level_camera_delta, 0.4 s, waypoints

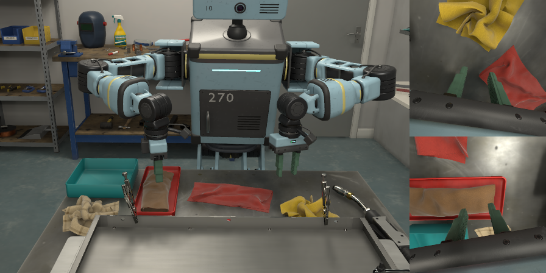R -132 551 1104, 1 100 1, 20 1 -98, 40. L 257 559 1150, 0 100 -2, -95 0 -32, 40. Base. Camera 659, 0 36 93, 100 -1 0

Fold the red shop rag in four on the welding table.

R530505513510452489500 L483502513484524499500 B500500500
